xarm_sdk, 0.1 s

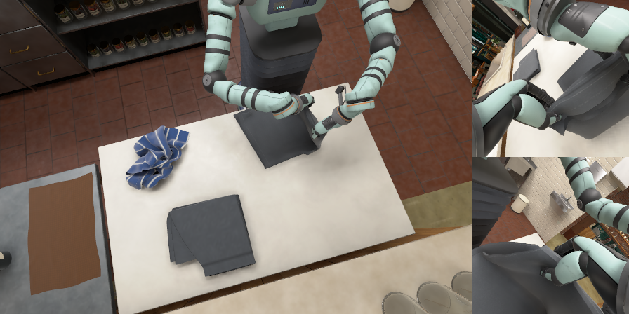R 436 -36 1005, -5 17 -98, -28 94 17, 3, tips 13 35 103, 17 51 105, 4 50 105. L 556 -15 1026, -4 11 -99, -29 95 12, 4, tips 14 -32 104, 18 -49 105, 4 -48 105. Base. Camera 850 -356 1943, -28 3 -96, 22 98 -4
right.set_servo_cartesian([435.7, -35.8, 1004.6, 170.1, 0.0, -163.2])
right.set_gripper_position(35)
right.move_thumb(13.2, 34.6, 103.2)
right.move_index(16.8, 50.7, 105.5)
right.move_middle(4.1, 50.2, 105.1)
left.set_servo_cartesian([556.5, -15.2, 1026.5, 173.1, -0.1, -162.9])
left.set_gripper_position(47)
left.move_thumb(14.2, -31.6, 104.0)
left.move_index(18.4, -48.9, 105.3)
left.move_middle(3.7, -48.5, 104.7)
base.move(0.0, 0.0, 0.0)

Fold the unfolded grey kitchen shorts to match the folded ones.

right.set_servo_cartesian([434.7, -32.8, 1005.2, 170.1, 0.1, -163.2])
right.set_gripper_position(0)
right.move_thumb(16.8, 62.3, 88.0)
right.move_index(16.1, 28.4, 95.1)
right.move_middle(4.2, 39.3, 99.9)
left.set_servo_cartesian([555.7, -11.4, 1026.9, 173.1, -0.1, -162.9])
left.set_gripper_position(0)
left.move_thumb(17.2, -62.3, 87.5)
left.move_index(16.1, -27.6, 95.1)
left.move_middle(4.1, -38.4, 99.7)
base.move(0.7, -1.7, -0.1)
